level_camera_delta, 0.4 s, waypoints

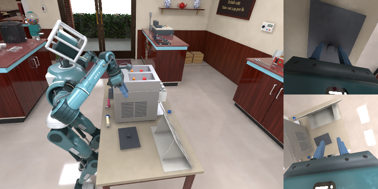R -69 446 748, 42 91 1, 5 -1 -100, 39. L -263 918 1557, 2 99 -13, -99 0 -16, 48. Base. Camera 944, 2 52 86, 100 -3 0

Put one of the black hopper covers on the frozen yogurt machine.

R500500500500500499500 L501501499499500500460 B500500500
